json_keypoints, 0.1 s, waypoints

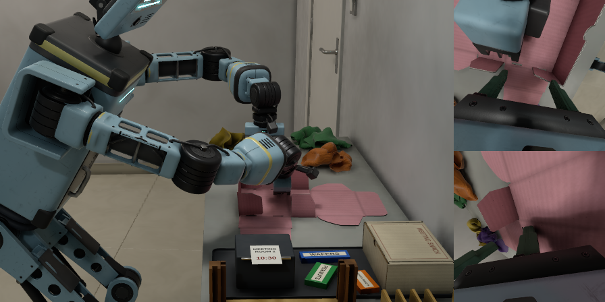R 579 115 15, -2 66 -75, 3 -75 -66, 0. L 530 149 80, -1 0 -100, -100 -3 1, 86. Base. Camera 553 -1576 662, -7 95 -30, 100 7 0
{"right": {"points": [581.2, 36.0, 105.0, 578.4, 122.9, 21.8, 578.9, 108.0, 8.5]}, "left": {"points": [530.5, 149.0, 200.1, 476.7, 146.6, 80.4, 582.9, 150.4, 79.8]}, "base": [0.0, 0.0, 0.000]}

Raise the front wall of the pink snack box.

{"right": {"points": [580.8, 37.4, 90.6, 577.4, 122.7, 5.7, 577.9, 107.2, -7.4]}, "left": {"points": [533.7, 149.4, 190.4, 481.5, 147.5, 70.0, 587.8, 151.2, 70.8]}, "base": [-0.1, -0.2, -0.001]}
